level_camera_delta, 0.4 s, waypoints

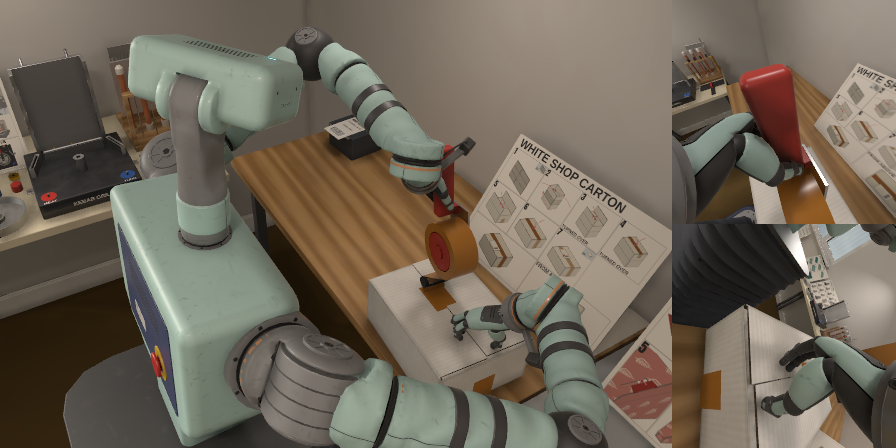R 256 870 724, 8 97 25, -91 -3 41, 48, tips 11 11 104, 18 71 105, 3 72 105. L 193 674 877, 58 81 4, 41 -25 -88, 16, tips 14 -22 104, 20 -50 105, 9 -51 105. Base. Camera 997, 0 64 77, 100 0 0

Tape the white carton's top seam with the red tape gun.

R501503501500500501505t502496500i500501500m500500500 L495511511500500500485t509462480i497521490m496517491 B500500500
